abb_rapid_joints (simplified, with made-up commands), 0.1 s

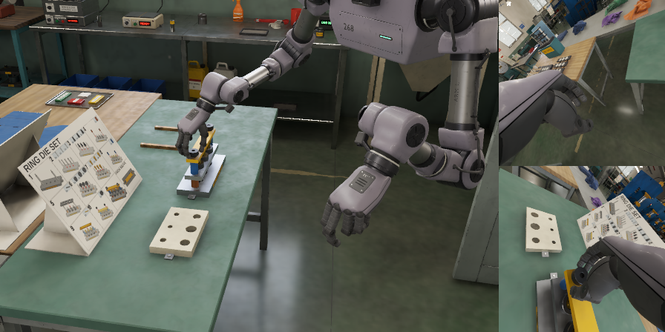R joints -27 37 112 25 -44 11, 355 -419 154, 0 -2 -100, 100 10 0, 40, tips 15 19 124, 23 74 126, 5 74 125, -11 40 66, -27 38 59. L joints -1 13 129 11 -91 8, 438 310 313, -1 0 -100, -100 0 1, 36, tips 15 -21 124, 23 -72 125, 5 -72 126, -11 -40 66, -27 -37 59. Torso joints 673. Base. Camera 1027 812 869, -51 -71 -48, -81 58 2
T_ROB_R: MoveAbsJ [-27.3,37.4,111.5,25.5,-44.0,11.0], v10, fine, tool0;
T_ROB_R: g_MoveTo 39.6;
T_ROB_R: Set_thumb [15.1,19.4,124.3];
T_ROB_R: Set_index [22.9,74.2,125.8];
T_ROB_R: Set_middle [5.0,74.0,125.0];
T_ROB_R: Set_ring [-11.3,40.4,65.7];
T_ROB_R: Set_little [-27.0,37.5,59.3];
T_ROB_L: MoveAbsJ [-0.6,13.4,129.0,10.6,-90.9,8.5], v10, fine, tool0;
T_ROB_L: g_MoveTo 36.1;
T_ROB_L: Set_thumb [15.0,-21.2,124.1];
T_ROB_L: Set_index [22.8,-72.4,125.4];
T_ROB_L: Set_middle [5.0,-72.1,125.5];
T_ROB_L: Set_ring [-11.3,-39.9,66.1];
T_ROB_L: Set_little [-27.0,-37.3,59.5];
Set_torso [672.8];
Set_base [0.0,0.0,0.0];

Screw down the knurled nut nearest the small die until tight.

T_ROB_R: MoveAbsJ [-24.8,47.4,108.2,58.2,-43.6,-26.2], v1500, fine, tool0;
T_ROB_R: g_MoveTo 40.0;
T_ROB_R: Set_thumb [15.2,19.6,124.3];
T_ROB_R: Set_index [23.4,74.8,125.8];
T_ROB_R: Set_middle [5.0,74.1,124.9];
T_ROB_R: Set_ring [-11.6,40.5,65.3];
T_ROB_R: Set_little [-27.2,37.5,59.0];
T_ROB_L: MoveAbsJ [-0.6,13.5,129.0,10.5,-90.9,8.4], v10, fine, tool0;
T_ROB_L: g_MoveTo 36.2;
T_ROB_L: Set_thumb [15.1,-21.4,124.5];
T_ROB_L: Set_index [23.1,-71.7,125.5];
T_ROB_L: Set_middle [5.0,-71.9,125.6];
T_ROB_L: Set_ring [-11.3,-39.7,66.0];
T_ROB_L: Set_little [-27.1,-37.3,59.3];
